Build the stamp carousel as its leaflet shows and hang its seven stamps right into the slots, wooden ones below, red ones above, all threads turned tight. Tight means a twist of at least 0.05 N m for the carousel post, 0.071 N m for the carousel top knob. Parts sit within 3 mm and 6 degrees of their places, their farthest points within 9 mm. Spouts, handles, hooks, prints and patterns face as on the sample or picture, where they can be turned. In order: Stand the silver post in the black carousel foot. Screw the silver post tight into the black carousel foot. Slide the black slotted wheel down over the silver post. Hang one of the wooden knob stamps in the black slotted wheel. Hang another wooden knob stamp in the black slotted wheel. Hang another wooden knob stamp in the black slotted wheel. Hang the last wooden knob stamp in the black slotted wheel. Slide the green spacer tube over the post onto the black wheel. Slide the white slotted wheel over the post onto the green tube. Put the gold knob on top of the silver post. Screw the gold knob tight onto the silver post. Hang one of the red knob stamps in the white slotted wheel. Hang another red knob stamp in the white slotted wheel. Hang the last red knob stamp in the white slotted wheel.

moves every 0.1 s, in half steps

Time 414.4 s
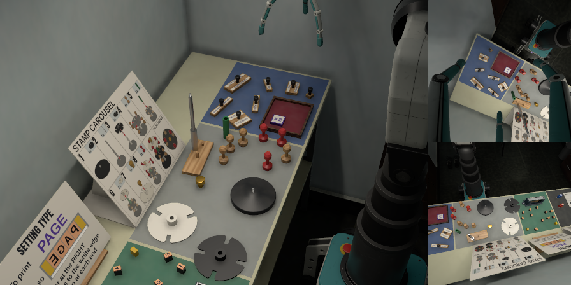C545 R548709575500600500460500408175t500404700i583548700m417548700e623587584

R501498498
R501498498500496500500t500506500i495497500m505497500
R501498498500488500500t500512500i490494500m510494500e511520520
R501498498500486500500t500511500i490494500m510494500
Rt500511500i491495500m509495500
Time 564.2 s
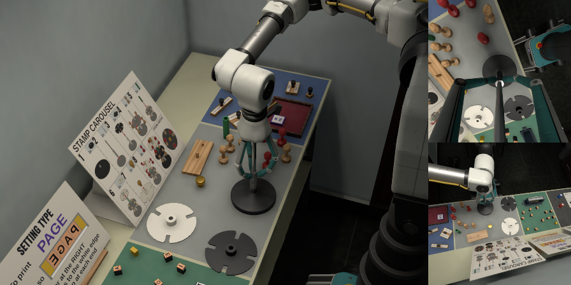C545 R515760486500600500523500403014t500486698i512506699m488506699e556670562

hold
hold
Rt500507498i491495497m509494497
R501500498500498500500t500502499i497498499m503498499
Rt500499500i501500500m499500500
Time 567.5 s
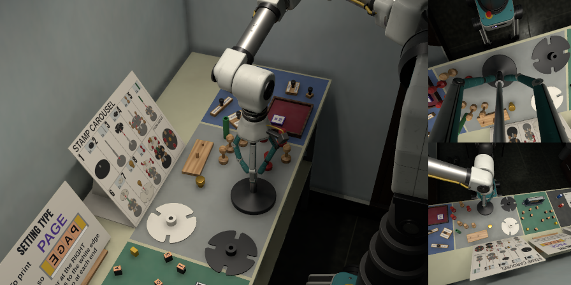C545 R515760486500600500410500456024t500481700i516509700m484509699e552656560

R501498498
hold
hold
hold
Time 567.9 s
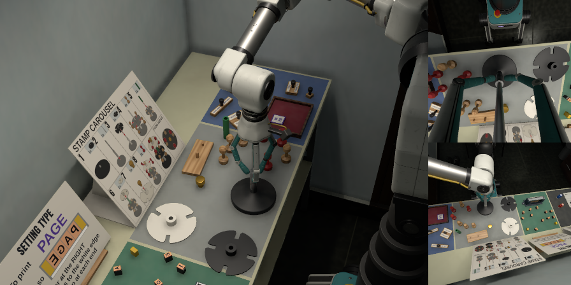C545 R515760486500600500416500445024t500481700i516509700m484509699e552656559

hold
Rt500503500i497498500m502499500
R500498498500506500500t500505500i495497500m504498500
R500498498500528500500t500505500
R501498498500556500500t500502499i498499499m501500500e505500505
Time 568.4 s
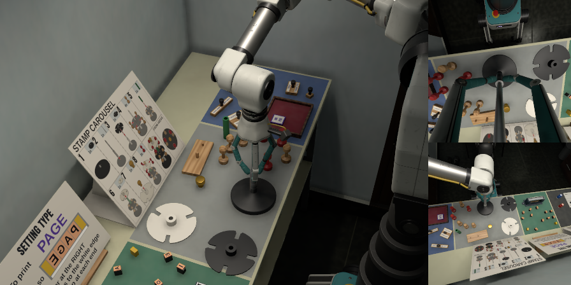C545 R515760486500600500412500452017t500485700i513507700m487508699e552656560

R501498498500592500500t500505498i493496497m505497498
R501498498500620500500t500509497i488494495m510493496
R501498498500640500500t500509497i487493495m511493496
R501498498500650500500t500509496m511493495e507512504
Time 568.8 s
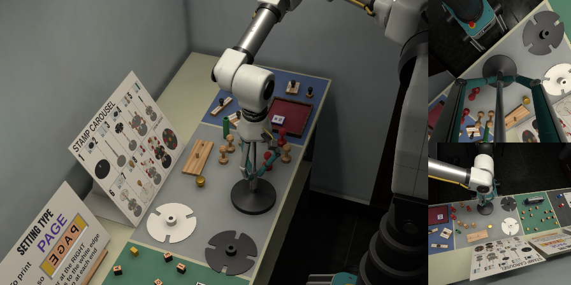C545 R515761486500600500400500503015t500487699i512507699m488507699e552657560

R501498498502652500500t500510497i487493495m512492495
R501498498502654500500t500509497i486493495
R501498498500654500500
R501498498500654500500e510512508
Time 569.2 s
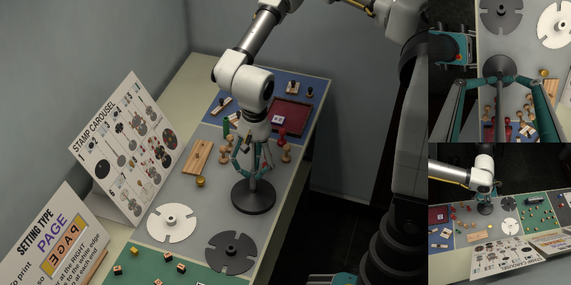C545 R515761486500600500442500582014t500487699i512506699m488507699e553659560

R501498498500654500500
R501498498500654500500
R501498498500654500500
R501498498500654500500e507514504
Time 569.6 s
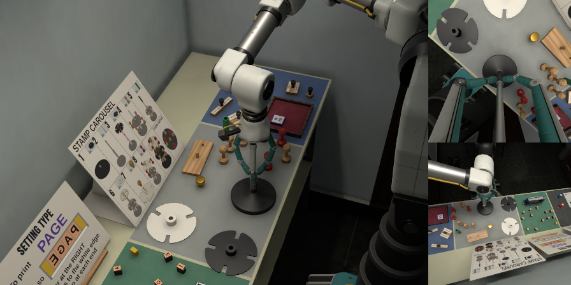C545 R515761486500600500521500598014t500487699i512506699m488507699e554661561

R501498498502654500500
R501498498502654500500
R501498498500654500500
R503498497500656500500e512520506
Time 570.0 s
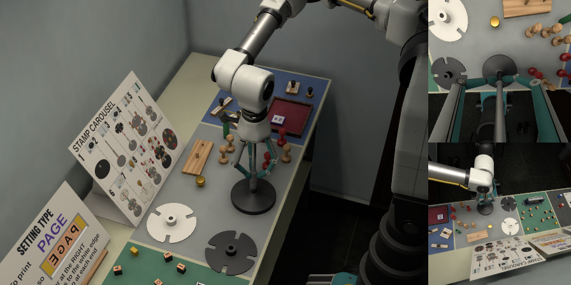C545 R515761486500600500586500551014t500487699i512506699m488507699e554664561

R503498497500656500500
R501498498500654500500
R501498496500654500500e507516503
R501498496502654500500
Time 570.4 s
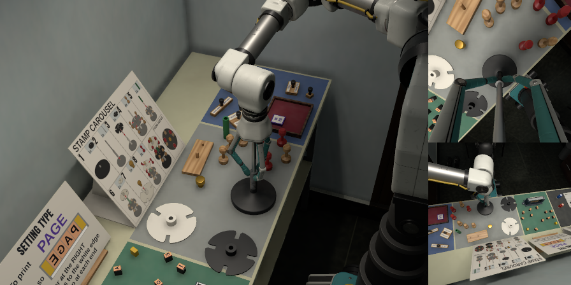C545 R515761486500600500595500470014t500487699i512506699m488507699e556667562

R501498496502654500500
R501498496500652500500
R501498498500636500500e512516506
R501498498500612500500i486495495
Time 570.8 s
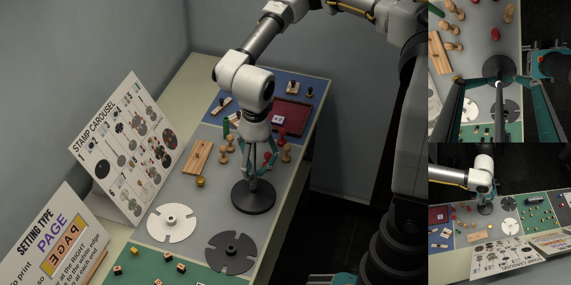C545 R515761486500600500546500411014t500486699i511506699m488507699e556670562

R501498496500576500500
Rt500508498i489496496m510494496
Rt500506498i491497497m508495497
Rt500508498i490496497m509495497
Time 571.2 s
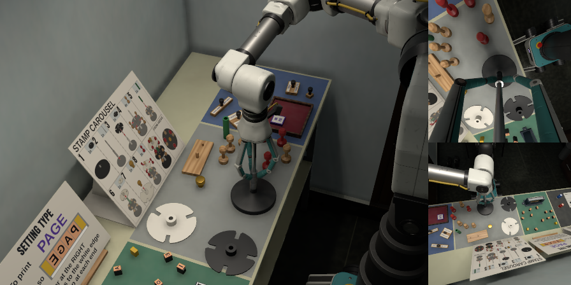C545 R515761486500600500523500403015t500486699i511506699m487506699e556671562

Rt500509497i488495496m511494496
Rt500508497i490496496m509495496
Rt500506498i492497497m508496497
Rt500502499i497499499m503499499
R500496498500498500500t500499500i501500500m499500500
Rt500499500i501501500m499501500
R500498498500494500500t500499500i501501500m498501500
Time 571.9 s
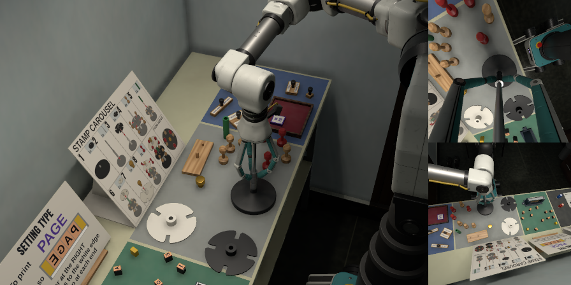C545 R515761486500600500523500403018t500484699i513507699m486507699e556671562

R500498498500474500500t500498500i501501500m498501500
R501498498500444500500i501501500m499501500
R501498498500408500500
R501498498500378500500i502501500e498482500
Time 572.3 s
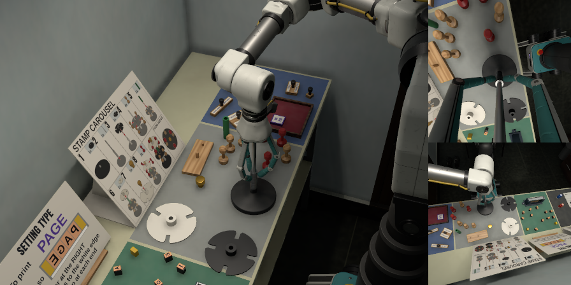C545 R515761486500600500546499411021t500482699i514508699m485508699e556670562

R501498498500360500500i502501500
R501498498500352500500t500499500m499501500
R501498498500348500500e496476501
R501498498500346500500
